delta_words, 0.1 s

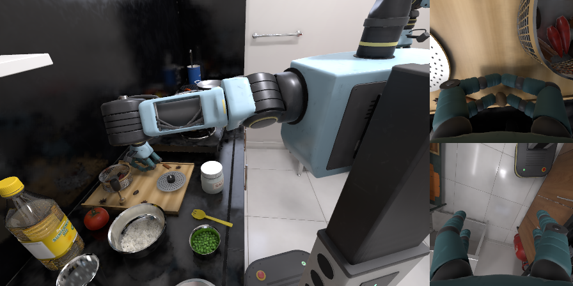R 649 198 791, 0 100 0, -98 0 -22, 112, tips 19 -66 131, 19 66 131, -19 66 131, -19 -66 131. L -308 519 631, 0 100 0, -96 0 28, 0, tips 19 6 109, 19 -7 109, -19 -16 109, -19 16 109. Base. Camera 535, -3 54 84, 100 5 0

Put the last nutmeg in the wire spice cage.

R right 0 tipaway 0 L left 5 up 21 near 2 cw 1t500499499i500501499m500502499r500498499 B500500500
